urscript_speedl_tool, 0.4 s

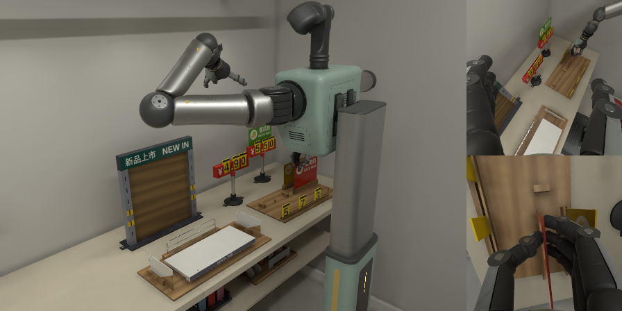R 331 731 1903, -28 96 -9, -65 -12 75, 0, tips 0 -9 144, 23 6 146, 0 6 146, -23 6 146. L -37 217 1490, 22 52 82, 95 6 -29, 126, tips 0 76 145, 23 -74 147, 0 -74 147, -23 -74 147. Base. Camera 898, -1 33 94, 100 2 0

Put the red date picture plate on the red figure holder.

speedl(in_tool([0.100, 0.048, -0.165, 0.00, 0.00, 0.00]), a=5) # right
rq_move(255) # right
set_thumb([0.000, 0.000, 0.000]) # right
set_index([0.000, 0.000, 0.000]) # right
set_middle([0.000, 0.000, 0.000]) # right
set_ring([0.000, 0.000, 0.000]) # right
speedl(in_tool([0.000, 0.000, 0.000, 0.00, 0.00, 0.00]), a=5) # left
rq_move(0) # left
set_thumb([0.000, 0.000, 0.000]) # left
set_index([0.000, 0.000, 0.000]) # left
set_middle([0.000, 0.000, 0.000]) # left
set_ring([0.000, 0.000, 0.000]) # left
set_base([0.000, 0.000, 0.000])
